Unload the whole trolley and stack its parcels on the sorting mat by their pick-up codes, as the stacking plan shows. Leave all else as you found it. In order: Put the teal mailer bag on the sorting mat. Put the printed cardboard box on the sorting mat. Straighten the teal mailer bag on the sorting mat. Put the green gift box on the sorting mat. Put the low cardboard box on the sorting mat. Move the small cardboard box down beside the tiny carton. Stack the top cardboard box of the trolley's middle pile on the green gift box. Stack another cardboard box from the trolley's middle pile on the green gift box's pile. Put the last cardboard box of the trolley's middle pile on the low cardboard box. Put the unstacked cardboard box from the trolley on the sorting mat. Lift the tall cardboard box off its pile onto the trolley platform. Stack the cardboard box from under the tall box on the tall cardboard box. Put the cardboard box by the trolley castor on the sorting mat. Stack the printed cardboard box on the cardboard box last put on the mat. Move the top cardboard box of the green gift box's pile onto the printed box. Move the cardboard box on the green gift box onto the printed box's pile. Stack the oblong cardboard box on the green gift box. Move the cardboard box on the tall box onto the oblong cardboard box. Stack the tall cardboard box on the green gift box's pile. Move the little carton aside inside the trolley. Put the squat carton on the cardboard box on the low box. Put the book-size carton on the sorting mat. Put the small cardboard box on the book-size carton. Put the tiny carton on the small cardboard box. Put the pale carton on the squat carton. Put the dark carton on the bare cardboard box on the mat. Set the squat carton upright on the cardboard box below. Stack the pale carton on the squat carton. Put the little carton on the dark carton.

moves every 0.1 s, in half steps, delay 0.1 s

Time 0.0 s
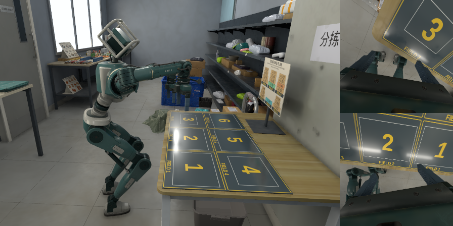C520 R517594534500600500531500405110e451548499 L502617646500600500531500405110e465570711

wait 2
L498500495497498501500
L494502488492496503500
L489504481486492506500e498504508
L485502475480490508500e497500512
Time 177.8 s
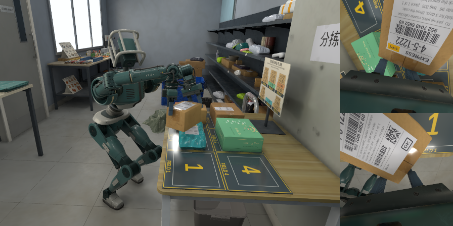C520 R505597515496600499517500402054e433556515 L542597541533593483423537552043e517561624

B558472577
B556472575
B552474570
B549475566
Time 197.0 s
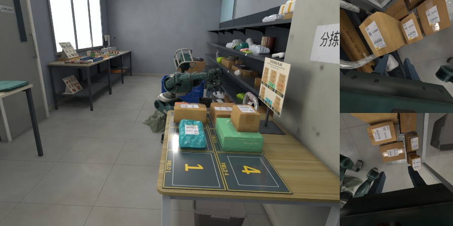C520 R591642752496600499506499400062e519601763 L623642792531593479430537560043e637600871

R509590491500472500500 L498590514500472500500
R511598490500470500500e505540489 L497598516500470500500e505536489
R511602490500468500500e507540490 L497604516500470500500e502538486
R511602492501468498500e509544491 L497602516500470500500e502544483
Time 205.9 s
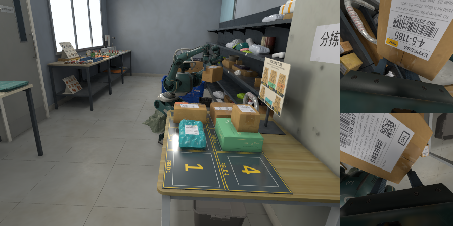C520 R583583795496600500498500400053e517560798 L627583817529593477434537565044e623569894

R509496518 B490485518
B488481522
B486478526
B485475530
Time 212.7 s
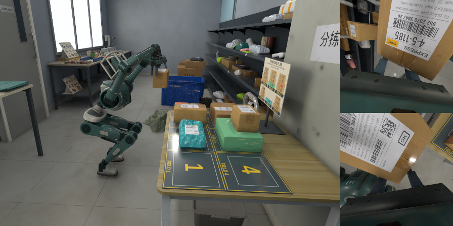C520 R468583706497600497562500422053e416560665 L487583751537593502407537507044e436569807

B507486500
B508484500
B509482500
B510480501
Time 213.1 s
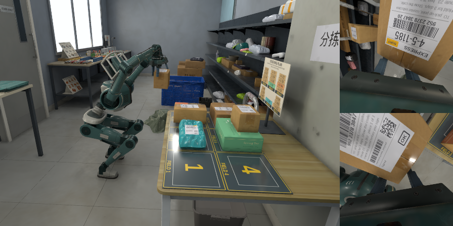C520 R470583701497600497562500422053e418560660 L489583745537593502407537507044e438569802

B511478501
B512477500
B513476500
B513474501
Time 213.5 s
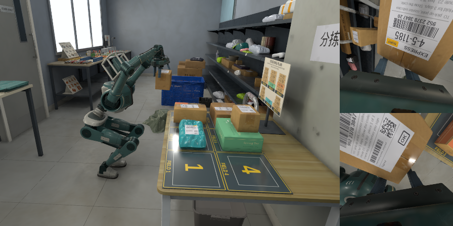C520 R475583690497600497563500422053e424560647 L494583734537593502407537507044e443569789

B514472501
B515471501
B516470500
B516468500
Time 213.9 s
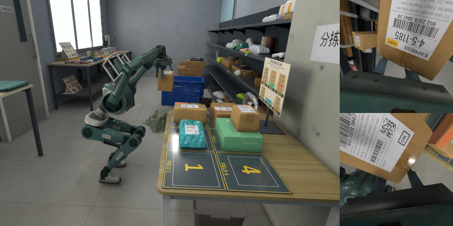C520 R480583679497600497563500422053e428560638 L499583723537593502407537507044e447569780

B517466501
B518466501
B518465501
B519463501
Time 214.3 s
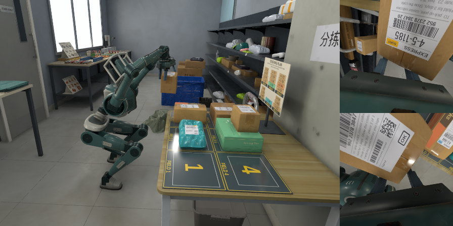C520 R488583663497600497563500422053e437560619 L507583707537593502407537507044e456569761

B519462501
B520462500
B520462500
B520461501
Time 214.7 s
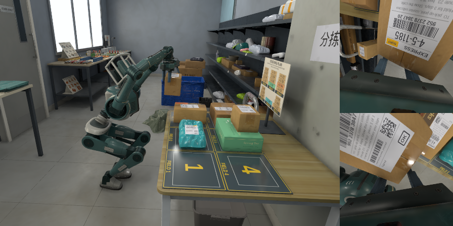C520 R495583646497600497563500422053e445560602 L514583690537593502407537506044e463569744

B520460501
B521460501
B521460501
B521460501
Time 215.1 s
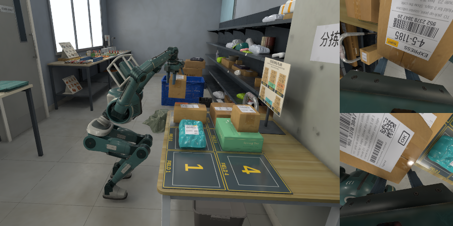C520 R503583630497600497563500423053e451560589 L521583675537593502407537506044e469569731

B520459501
B520460501
B521460501
B521460501
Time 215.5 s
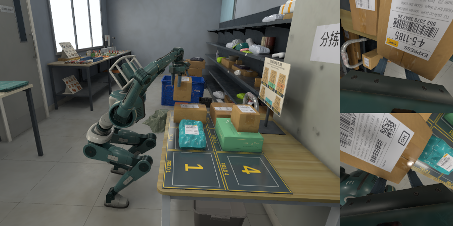C520 R512583610497600497564500423053e462560566 L531583655537593502407537506044e479569709

B520461501
B520461500
B520462500
B519462501
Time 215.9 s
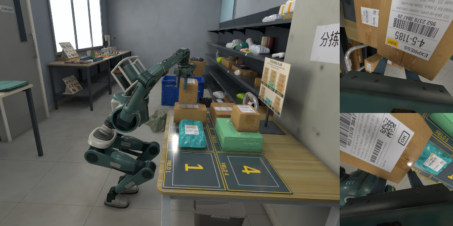C520 R520583593497600497564500423053e470560549 L539583637537593502407537506044e487569691

B519463501
B518464501
B518465501
B517466501
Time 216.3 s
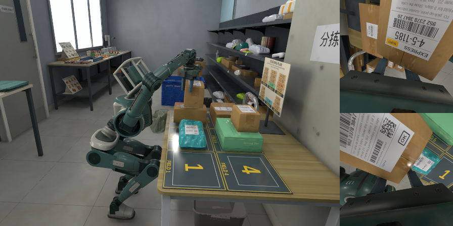C520 R528583577497600497564500423053e478560533 L546583621537593502407537505044e495569675

B517467500
B516469500
B516470501
B515471501
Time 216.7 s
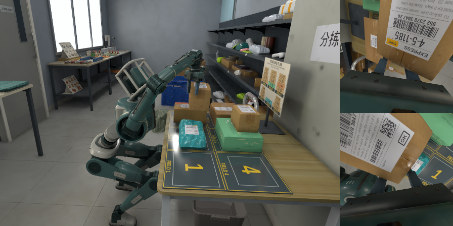C520 R535583562497600497564500423053e485560519 L553583607537593502407537505044e501569661

B514472501
B513474500
B513476500
B512477500
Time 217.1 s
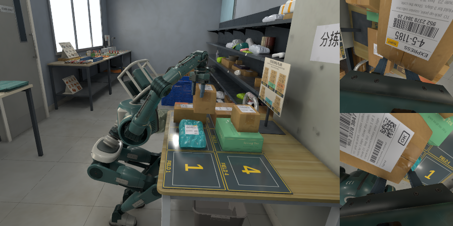C520 R540583550497600497564500423053e490560507 L559583595537593502407537505044e507569649

B511479501
B510481501
B509483501
B508484500
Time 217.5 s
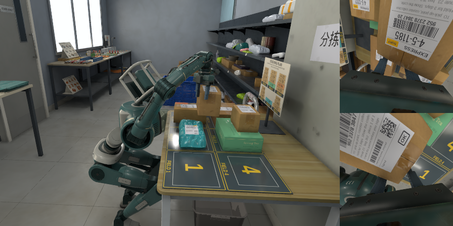C520 R545583542497600497564500423053e494560500 L563583587537593503407537505044e510569643

B507486500
B505489500
B504491500
B504492500
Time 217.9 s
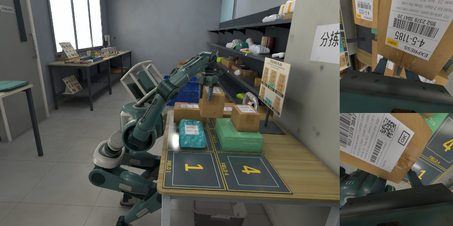C520 R548583536497600497564500423053e497560493 L566583580537593503407537505044e513569635

B503494500
B502497500
hold
hold
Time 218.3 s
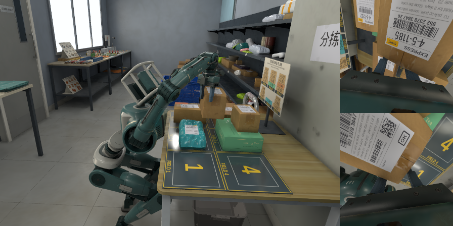C520 R549583533497600497564500423053e498560491 L567583578537593503407537505044e514569634

hold
hold
R498494519 L493494481
R498486519e499486515 L493486481e499484484
R497476521e499474515 L493476481e501474485
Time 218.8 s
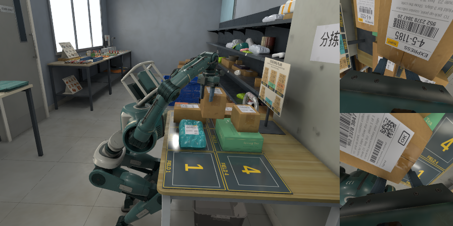C520 R549582534497600497564500423053e498560492 L567582578537593502407537505044e514569634

R497468521e501466512 L493468481e500464487
R498462519e503462512 L494462480e499458484
R498454519e504460515 L494452480e498454481
R497450521e504458520 L493448481e497454479
